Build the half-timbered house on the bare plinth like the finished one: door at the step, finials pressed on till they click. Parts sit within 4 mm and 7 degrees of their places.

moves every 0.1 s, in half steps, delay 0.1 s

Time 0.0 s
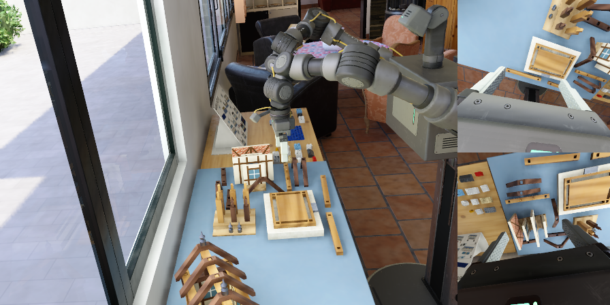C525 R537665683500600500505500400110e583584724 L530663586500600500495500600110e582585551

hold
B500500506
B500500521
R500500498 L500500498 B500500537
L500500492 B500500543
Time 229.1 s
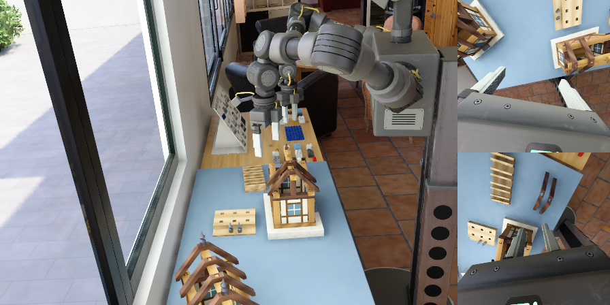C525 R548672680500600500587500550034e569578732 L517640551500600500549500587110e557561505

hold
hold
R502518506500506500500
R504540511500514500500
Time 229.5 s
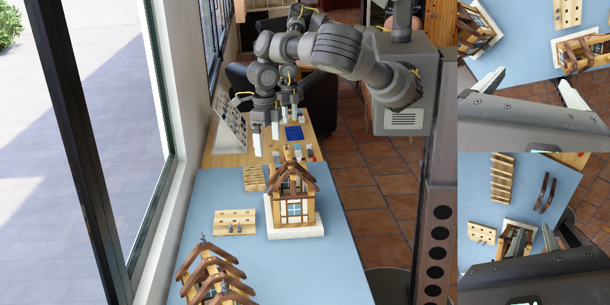C525 R548672680500600500587500550034e569578732 L517640551500600500549500587110e557561505

R507566521500524500500
R508584529500530500500
R511596532500534500500
R511598532500534500500e498574520
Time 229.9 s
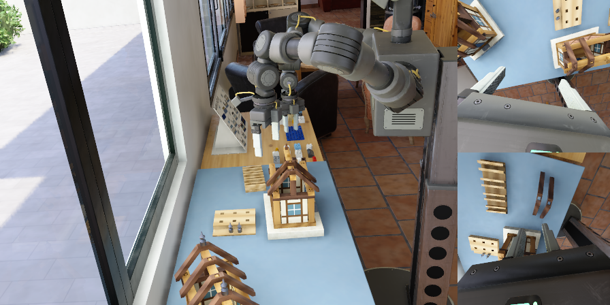C525 R550687684500600500594500534034e568588735 L517640551500600500549500587110e557561505

R510598530500534500500e500572519
R510598530500534500500
R509588527501532502500
R508578525501528502500
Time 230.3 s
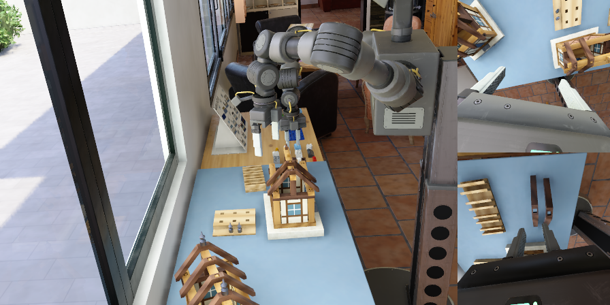C525 R552707690500600500599499510034e567603739 L517640551500600500549500587110e557560505

R506558519500520500500
R504540513500514500500
R502520506
R503508501500504500500
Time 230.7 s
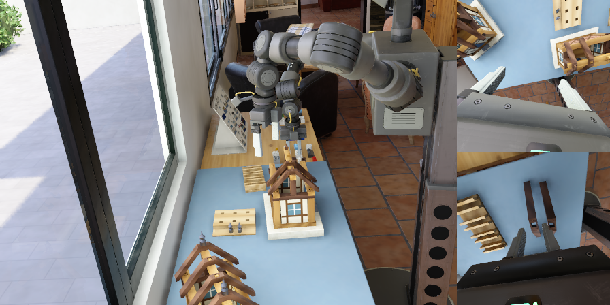C525 R553718694500600500600500497034e569614742 L517640551500600500549500587110e557561505

hold
R500500500
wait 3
R500506500499500503500
R501516502
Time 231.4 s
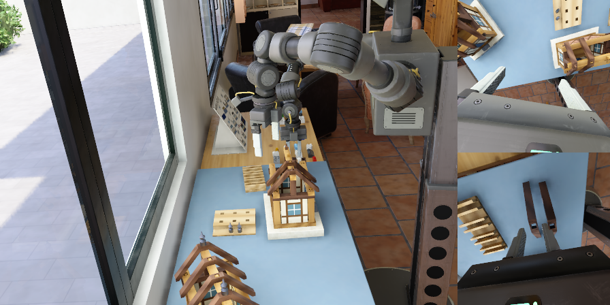C525 R553718694500600500600500496034e569615742 L517640551500600500549500587110e557561505

R501526502
R499530503
R500526500
R502518499
